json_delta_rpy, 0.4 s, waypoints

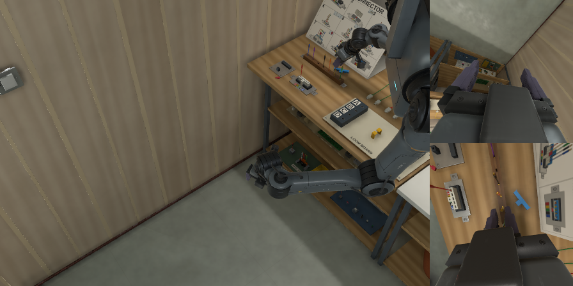R 143 -611 100, 28 -31 -91, -74 -67 0, 18. L 446 103 136, 10 -28 -95, 90 -39 21, 94. Base. Camera 424 1053 1496, 12 -63 -76, -99 -12 -6

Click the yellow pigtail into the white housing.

{"right": {"position": {"x": 0.1, "y": -0.8, "z": -12.7}, "rotation": {"roll": -0.1, "pitch": 0.0, "yaw": 0.0}}, "left": {"position": {"x": 0.0, "y": -0.1, "z": 0.0}}, "base": {"forward": -0.1, "left": 0.0, "turn_left": 0.0}}
